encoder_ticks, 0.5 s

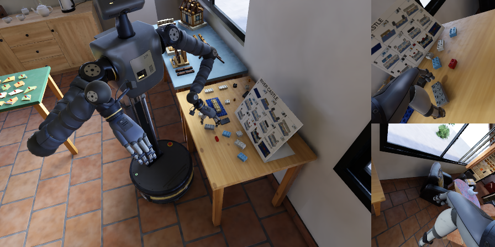R joints 63 68 -30 123 72 -98 42, 469 -318 499, 0 0 -100, 100 0 0, 96, tips 15 -12 123, 21 106 124, 4 106 125, -13 107 122, -28 104 102. L joints 21 53 -84 117 -9 -80 113, 328 242 39, 0 0 -100, -89 -46 0, 80, tips 15 1 125, 24 -93 125, 6 -95 126, -10 -41 66, -21 -39 59. Torso joints 785. Base. Camera 911 -512 1075, -50 47 -73, 74 66 -8
2760,2819,1703,3451,2863,928,2532,96,15,-12,123,21,106,124,4,106,125,-13,107,122,-28,104,102,2287,2651,1087,3384,1946,1135,3335,80,15,1,125,24,-93,125,6,-95,126,-10,-41,66,-21,-39,59,785,0,0,2048

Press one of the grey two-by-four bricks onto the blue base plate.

2761,2819,1703,3451,2864,927,2532,96,15,-12,123,21,106,124,4,106,125,-13,107,122,-28,104,102,2293,2635,1066,3347,1938,1153,3355,65,15,-5,125,24,-81,125,6,-86,126,-10,-41,66,-21,-40,59,784,0,0,2048
